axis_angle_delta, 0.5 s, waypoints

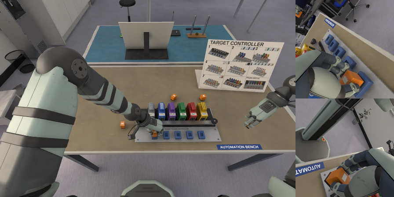R 387 -440 981, 1 1 -100, -49 87 0, 17, tips 13 25 104, 20 54 105, 5 54 105, -8 36 47. L 390 -39 869, 2 -1 -100, 6 100 0, 17, tips 14 -24 105, 20 -54 105, 5 -52 106, -8 -36 47. Base. Head 0 53. Camera 131 -4 1493, 60 0 -80, 0 -100 0

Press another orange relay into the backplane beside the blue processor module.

right position: 0.0 9.1 -0.3; rotation: 0.32 0.11 -0.94 4.0; gripper: 0.2; thumb: 0.2 1.6 -0.5; index: -0.1 -0.8 -0.3; middle: 0.0 -0.8 -0.4; ring: 0.0 0.0 0.0
left position: 0.0 0.1 0.3; rotation: 0.50 -0.57 -0.65 0.1; gripper: 2.3; thumb: 0.0 0.4 0.0; index: 0.0 -0.5 0.0; middle: 0.0 -0.5 0.0; ring: 0.0 0.0 0.0
base: 0.0 0.0 0.0
